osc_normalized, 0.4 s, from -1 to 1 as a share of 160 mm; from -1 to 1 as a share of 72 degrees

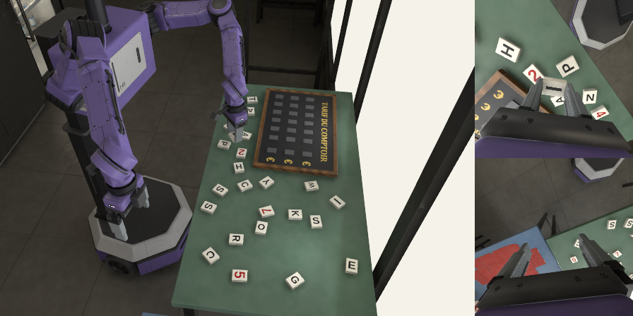R 447 -532 1076, 0 0 -100, 0 100 0, 94. L 502 37 884, 0 0 -100, -77 64 0, 42. Base. Camera 888 -997 1896, -24 65 -72, 94 35 1

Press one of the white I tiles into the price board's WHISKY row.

[0.000, 0.000, 0.000, 0.000, 0.000, 0.000, -1.00, 0.205, 0.506, 0.001, -0.005, 0.003, 0.243, 0.32, 0.000, 0.000, 0.000]
